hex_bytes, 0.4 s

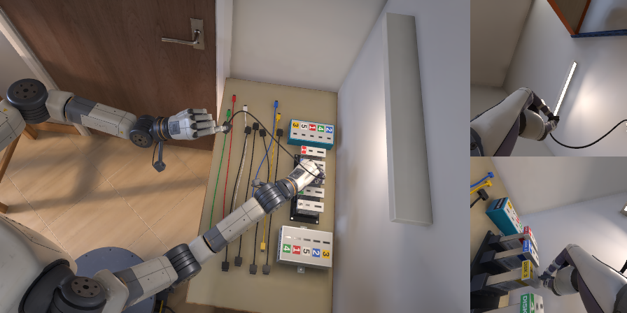R 313 1070 404, 76 65 3, 34 -44 83, 0, tips 8 37 125, 16 54 126, 6 45 66, -10 42 58, -21 40 53. L -2 831 448, 97 13 21, -21 88 42, 0, tips 17 -38 124, 17 -56 126, 7 -45 63, -10 -43 56, -22 -41 51. Base. Camera 2000, 4 91 40, 100 -4 0

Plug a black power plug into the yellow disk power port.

8048277E28EE75076CFFF8008337E780B7CC7E58008007D47F580F7F27FF8097E8800800800800800800FFF800800800800800800800800800800800800800800800800800800
